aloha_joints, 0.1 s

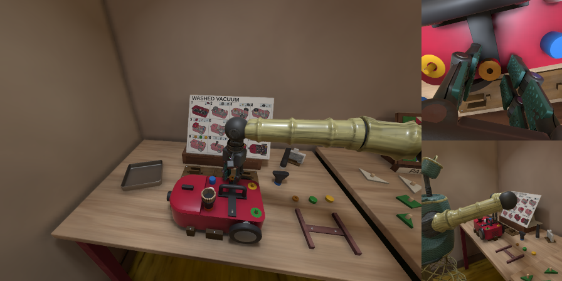R joints 108 21 80 111 -76 -82 -77, 609 96 155, 0 0 -100, 29 96 0, 38. Torso joints 590. Base. Camera 135 29 625, 81 28 -52, 33 -94 0
[1.879, 0.372, 1.405, 1.929, -1.321, -1.426, -1.336, 0.34, 0.590, 0.000, 0.000, 0.000]

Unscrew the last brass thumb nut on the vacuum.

[1.912, 0.368, 1.372, 1.927, -1.298, -1.398, -0.902, 0.34, 0.589, 0.000, 0.000, 0.000]
